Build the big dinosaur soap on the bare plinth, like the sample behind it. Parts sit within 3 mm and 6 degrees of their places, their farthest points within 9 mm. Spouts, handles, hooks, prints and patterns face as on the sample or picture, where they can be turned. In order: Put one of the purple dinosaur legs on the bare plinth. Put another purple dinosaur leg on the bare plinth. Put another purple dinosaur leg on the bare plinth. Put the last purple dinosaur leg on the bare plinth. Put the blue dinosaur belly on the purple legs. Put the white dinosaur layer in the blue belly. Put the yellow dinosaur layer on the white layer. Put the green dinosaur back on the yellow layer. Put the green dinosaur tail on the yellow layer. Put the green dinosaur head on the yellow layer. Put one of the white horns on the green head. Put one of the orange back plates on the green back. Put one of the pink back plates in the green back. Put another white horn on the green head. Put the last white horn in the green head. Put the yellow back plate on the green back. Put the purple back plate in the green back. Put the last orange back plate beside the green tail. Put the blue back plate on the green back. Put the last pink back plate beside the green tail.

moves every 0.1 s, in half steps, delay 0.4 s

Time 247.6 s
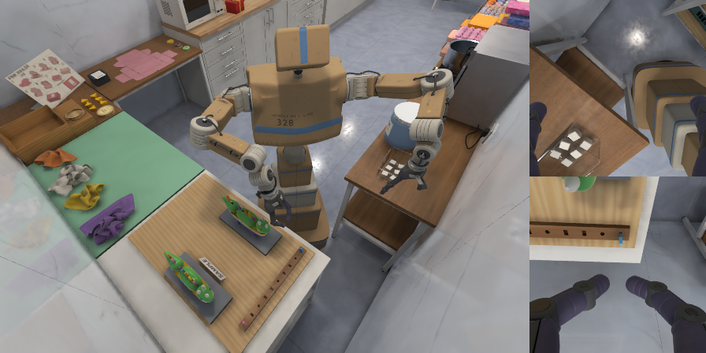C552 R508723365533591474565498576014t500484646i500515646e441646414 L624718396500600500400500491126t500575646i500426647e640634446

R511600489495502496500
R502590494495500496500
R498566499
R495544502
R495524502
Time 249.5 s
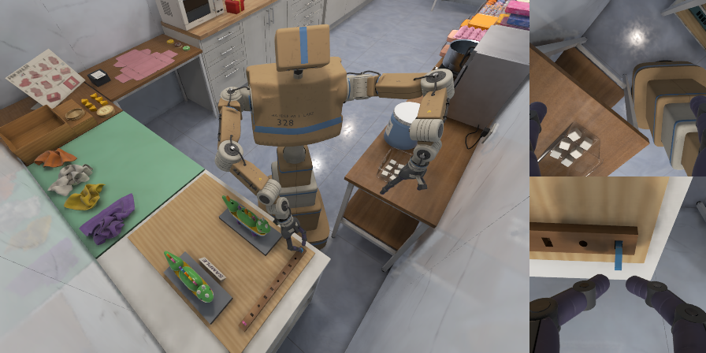C552 R522757356539586468565500576014t500484646i500515646e456671410 L624718396500600500400500491126t500575646i500426647e640634446

R499520502
R499516502500502500500
R498512504
R497504503500500500500
hold
hold
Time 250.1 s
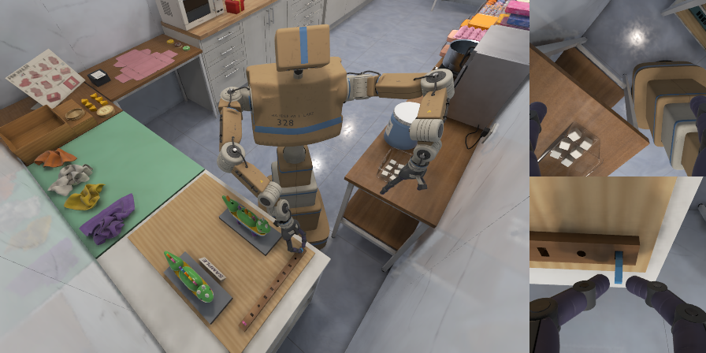C552 R522762356538587468565500576014t500484646i500515646e458674411 L624718396500600500400500491126t500575646i500426647e640634446

Rt500504500i500495500
hold
Rt500504500
Rt500504500i500495500
Rt500504500i500495500
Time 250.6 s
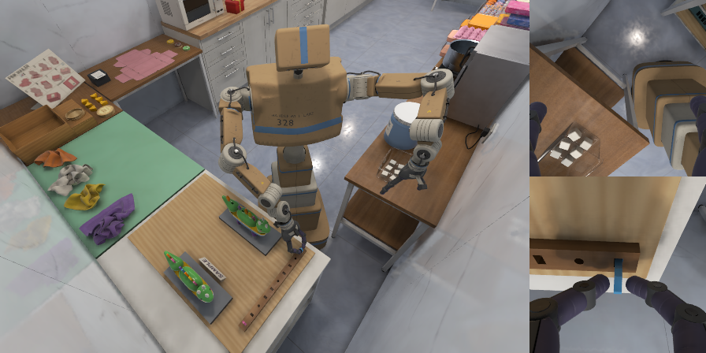C552 R522764356538587468565500576014t500484646i500515646e458676411 L624718396500600500400500491126t500575646i500426647e640634446

Rt500502499i500496498
Rt500507496i500488494
Rt500513493i500480489
Rt500515492i500478488
Rt500515493
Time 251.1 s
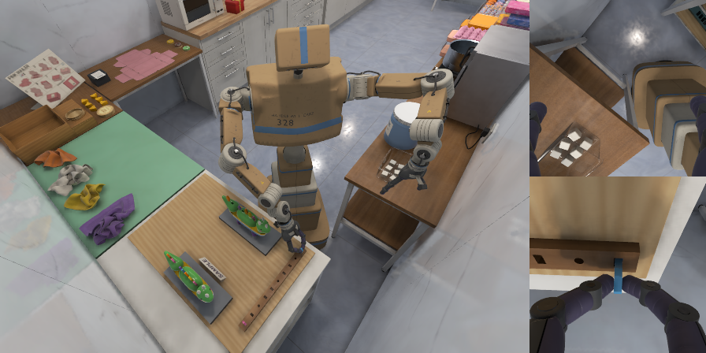C552 R522764356538587468565500576004t500489646i500510647e458675411 L624718396500600500400500491126t500575646i500426647e640634446

hold
hold
R497478503
R497458503
R497430501e494454493
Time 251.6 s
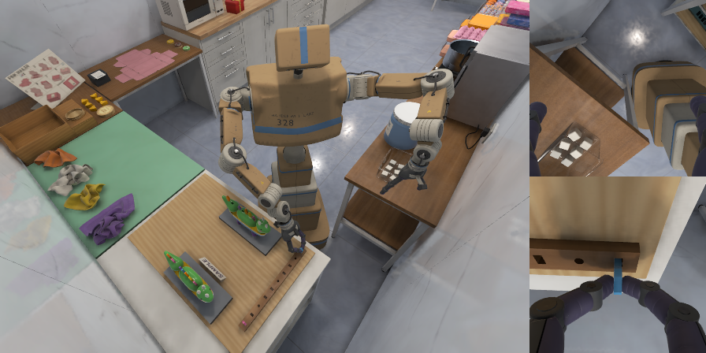C552 R522764356538587468565500576001t500491645i500508646e458676411 L624718396500600500400500491126t500575646i500426647e640634446

R498414504e491440496
R493402506
R482400512
R459408526
R434416540
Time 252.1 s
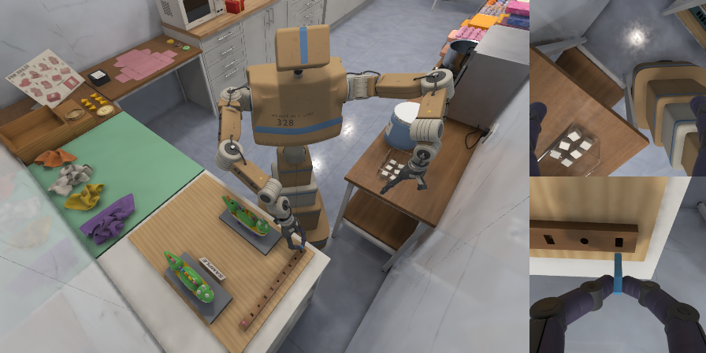C552 R522754356538587467565500576001t500491645i500509646e456670410 L624718396500600500400500491126t500575646i500426647e640634446

R415428549
R406438554e404454534
R402446559
R402452559
R399452560
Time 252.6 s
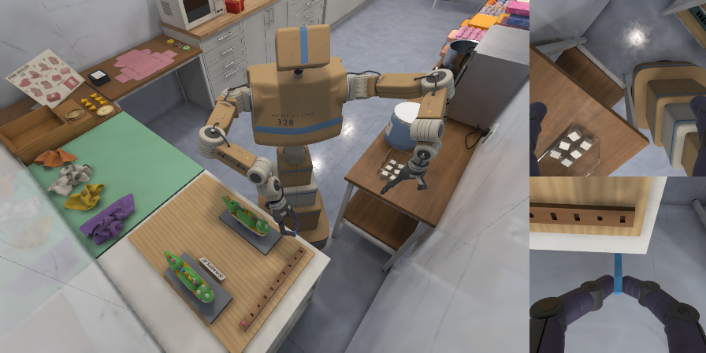C552 R513731362538586467565501576001t500491645i500509646e443654412 L624718396500600500400500491126t500575646i500426647e640634446

R402452559
R402454559
R402462559
R411484554
R424508547
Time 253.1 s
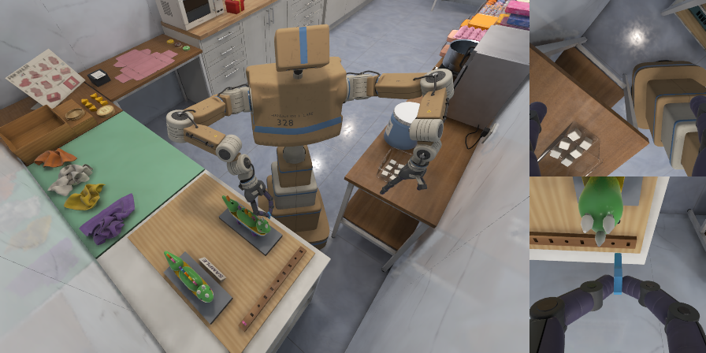C552 R488717376538586467565501576001t500491645i500509646e417645424 L624718396500600500400500491126t500575646i500426647e640634446

R442540535e463532543
R459562526e473536530
R475568518e485528515
R487560510e495526502
R496540505e500518496
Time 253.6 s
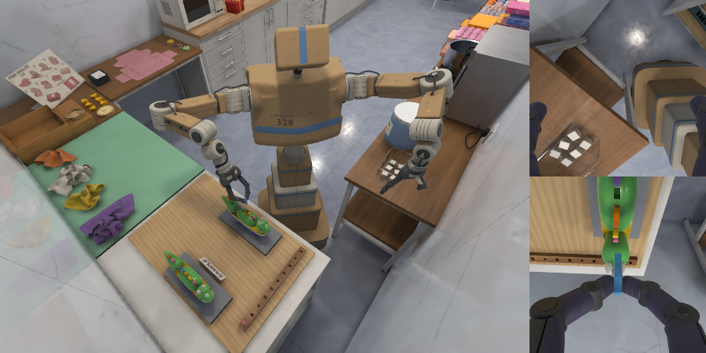C552 R465713389538586467565500576001t500491645i500509646e396647443 L624718396500600500400500491126t500575646i500426647e640634446

R500524504
hold
R501500503
hold
hold
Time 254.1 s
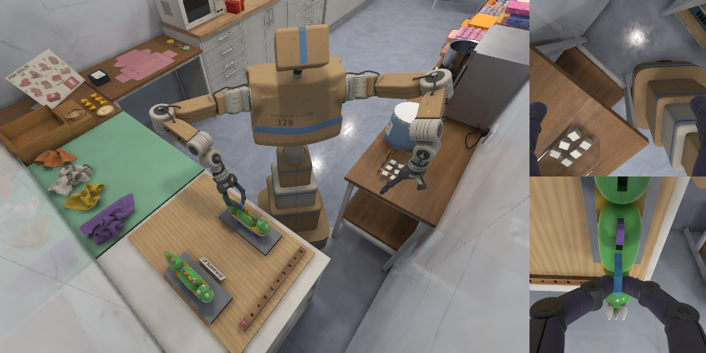C552 R460728392538587468565500576001t500491645i500509646e392655448 L624718396500600500400500491126t500575646i500426647e640634446

hold
hold
R504496502
hold
hold
R501498503
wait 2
R501502503501502498500
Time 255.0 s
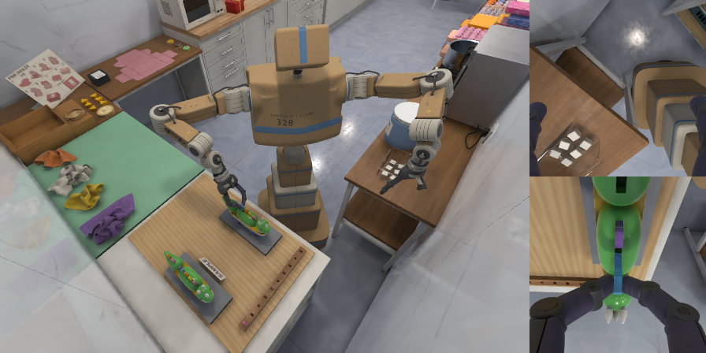C552 R461729392538587468565500576001t500491645i500509646e392655447 L624718396500600500400500491126t500575646i500426647e640634446

R499506502
R499508502501502498500
R499508502501500498500
R501508503501500498500
R500508504
R500508504
R501506503
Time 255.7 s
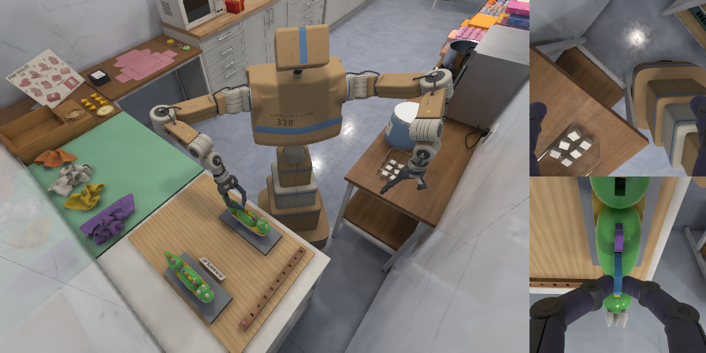C552 R461731392538587468566499575001t500491645i500509646e392656447 L624718396500600500400500491126t500575646i500426647e640634446

R499508502
R499510502
R501510503
R501508503
hold
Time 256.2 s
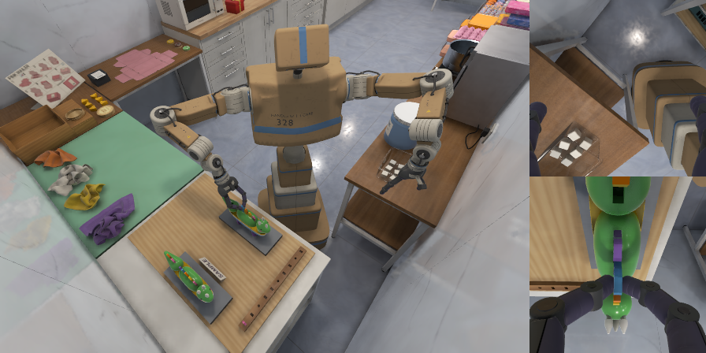C552 R461733392539586468566498575001t500491645i500509646e392657447 L624718396500600500400500491126t500575646i500426647e640634446

R499502502
R501498503
hold
hold
hold
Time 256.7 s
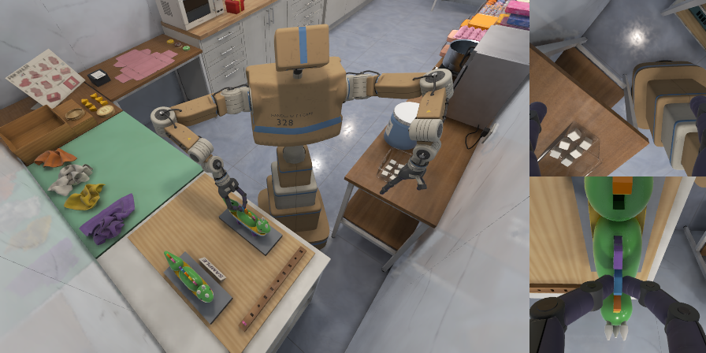C552 R461735392539586468566498575001t500491645i500509646e392658447 L624718396500600500400500491126t500575646i500426647e640634446

hold
hold
Rt500509496i500486494
R499498502t500501499i500498499
Rt500498500i500502500
Rt500496500i500504500
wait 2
R501496503t500499500i500502500
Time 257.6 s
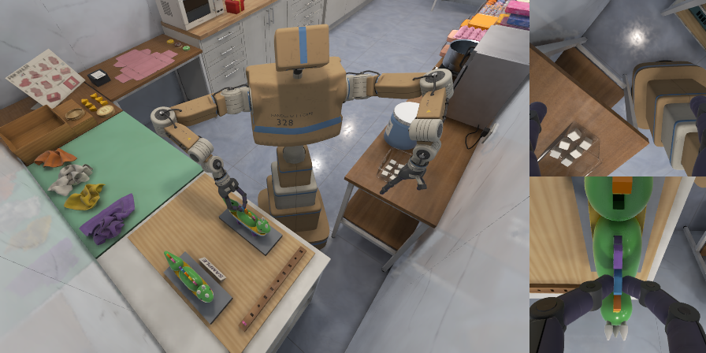C552 R461735392539586468566498575003t500490645i500510646e392658447 L624718396500600500400500491126t500575646i500426647e640634446

Rt500498500i500502500
Rt500498501
Ri500502501
R501492503
R501480503
R501466503
R501450503
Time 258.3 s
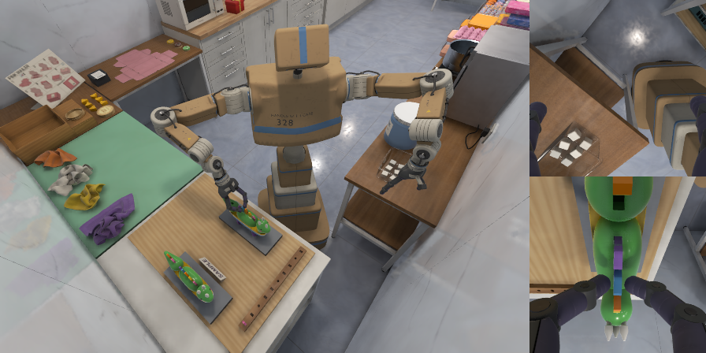C552 R461735392539586468566498575012t500485645i500514646e392658447 L624718396500600500400500491126t500575646i500426647e640634446

R501442503
R499446502
R499462502
R501480503
hold
